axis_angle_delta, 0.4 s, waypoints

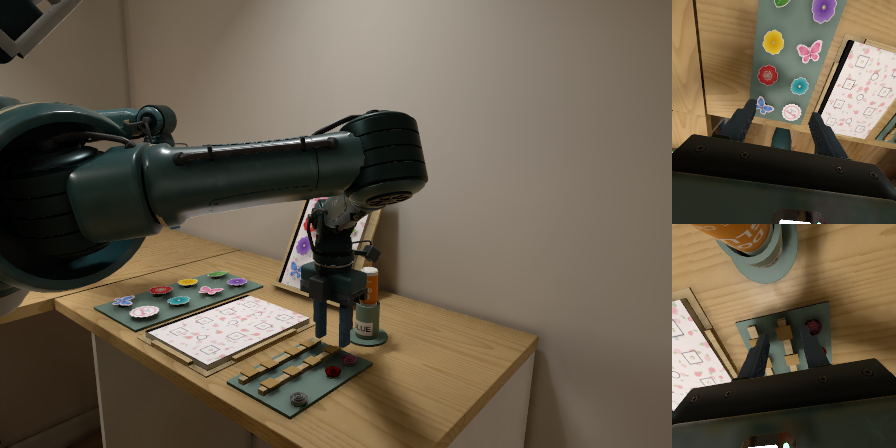R 464 -226 38, 1 0 -100, -1 -100 0, 42. L 419 205 182, 0 0 -100, -1 -100 0, 72. Base. Camera -149 -717 419, 76 61 -23, 63 -78 2

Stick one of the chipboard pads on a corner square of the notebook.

right position: -0.1 0.0 -0.5; rotation: 0.06 0.74 0.66 0.7
left position: 0.0 0.0 0.0; rotation: 0.17 0.31 0.93 0.5
base: 0.0 0.0 0.0
